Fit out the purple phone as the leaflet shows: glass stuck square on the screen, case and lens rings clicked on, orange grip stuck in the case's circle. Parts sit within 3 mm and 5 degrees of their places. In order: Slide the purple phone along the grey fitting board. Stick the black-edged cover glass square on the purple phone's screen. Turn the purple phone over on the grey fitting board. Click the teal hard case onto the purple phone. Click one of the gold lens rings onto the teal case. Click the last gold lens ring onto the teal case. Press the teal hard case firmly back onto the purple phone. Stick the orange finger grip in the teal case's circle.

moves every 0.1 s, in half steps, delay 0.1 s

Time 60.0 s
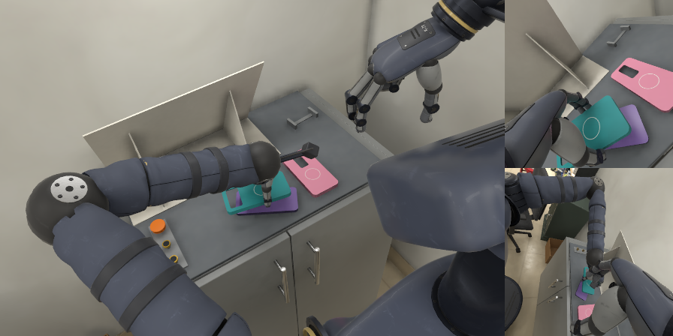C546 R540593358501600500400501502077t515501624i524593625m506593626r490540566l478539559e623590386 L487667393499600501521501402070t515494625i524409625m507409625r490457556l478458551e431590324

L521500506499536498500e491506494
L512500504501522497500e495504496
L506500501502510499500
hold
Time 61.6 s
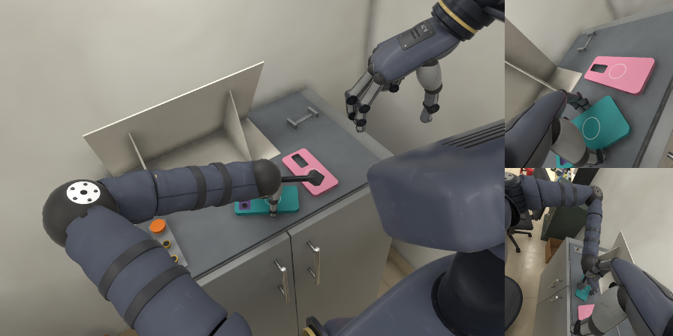C546 R540593358501600500400501502077t515501624i524593625m506593626r490540566l478539559e623590386 L492679394496600502498501400070t515494625i524409625m507409625r490457556l478458551e431597328

Lt500501500i500499500m500499500
Lt500502500i500498500m500498500
Lt500503500i500497500m500497500
L500500500
Li500499500
Lt500502500m500501500
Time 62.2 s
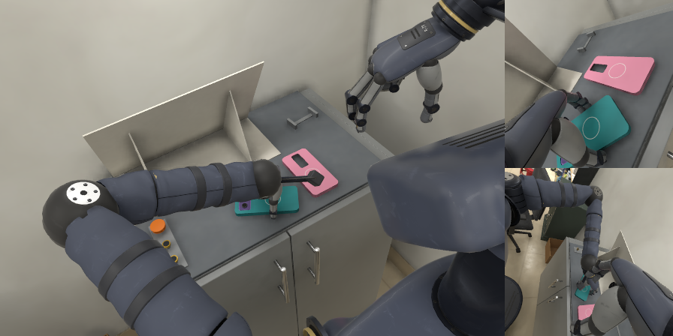C546 R540593358501600500400501502077t515501624i524593625m506593626r490540566l478539559e623590386 L492679394496600501498501400077t515497625i524405625m507405625r490457556l478458551e430597328

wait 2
L500492500
L500482500e504482495
L500478500t500501500i500501500r500502504l501502502
L500482500t500498500i500504500m500503500r500503510l501503509
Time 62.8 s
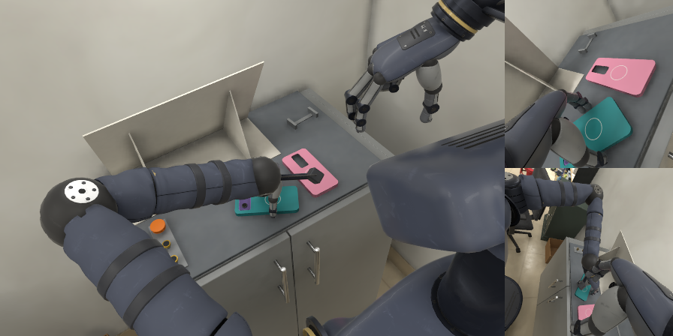C546 R540593358501600500400501502077t515501624i524593625m506593626r490540566l478539559e623590386 L492676394496600502498502400078t515499625i524405625m507406625r490457556l478458551e431596327

L496490501t500496501i500503501m500502500l501502508
L491496501499500498500t500498500i500504500m500503500r500501506
L491498501498500497500t500497500i500504500m500504500
L491500501t500499499m500505500
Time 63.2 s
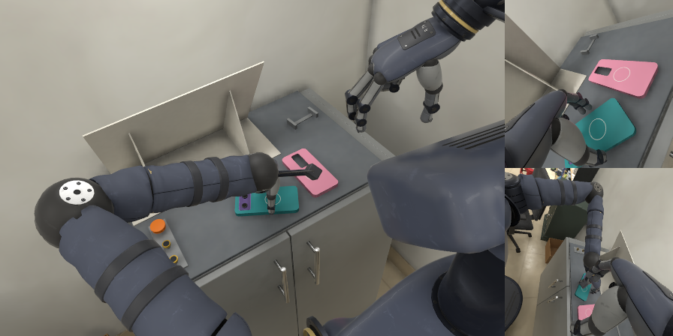C546 R540593358501600500400501502077t515501624i524593625m506593626r490540566l478539559e623590386 L491674394497600501498501400072t515496625i524410626m506409625r490460566l479461559e430594326

L491500501501498497500t500498500i500505500m500505500
L491500501501498497500t500497500i500505500m500505500
L491500501501500497500t500496500i500505500m500505500
L491500501499500498500t500493500i500505500m500505500
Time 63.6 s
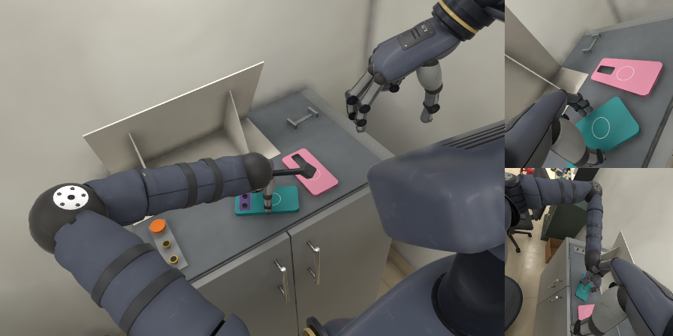C546 R540593358501600500400501502077t515501624i524593625m506593626r490540566l478539559e623590386 L489674394499600501499501400063t515493625i524416625m506416625r490460566l479461559e429595324

L493504500499500498500t500496500i500505500m500505500
L497506499t500496500
L500504500t500501500i500501500m500501500
Lt500495500i500502500m500503500r500500499
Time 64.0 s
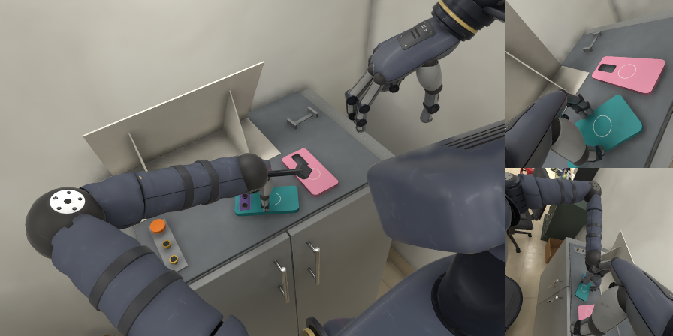C546 R540593358501600500400501502077t515501624i524593625m506593626r490540566l478539559e623590386 L488675394500600501499501400052t515488625i524421625m506421626r490460566l479461559e428596323

Lt500498500i500501500m500500499r500499500
Lt500495500i500503500m500502500r500500499
Lt500499500i500499500m500499500r500500501
L500506500i500499500
L500512500t500501500
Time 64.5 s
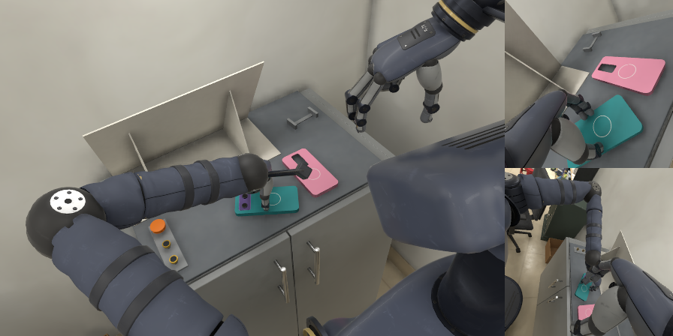C546 R540593358501600500400501502077t515501624i524593625m506593626r490540566l478539559e623590386 L488675394500600501499501400047t515484625i524422625m506422625r490460566l479461559e428596324

L500514500
L500520500m500499500
L499524498
L499528498
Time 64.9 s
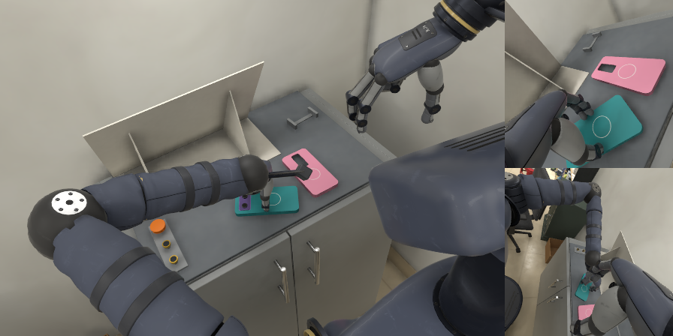C546 R541593357501600501400501502077t515501624i524593625m506593626r490540566l478539559e623590386 L488676394500600501499501400048t515485624i523422625m506422625r490460566l479461559e428597324

L499530498i500498500m500498501
hold
Li501498500
L499532498
Lt501500500m501497501
Li501498501
hold
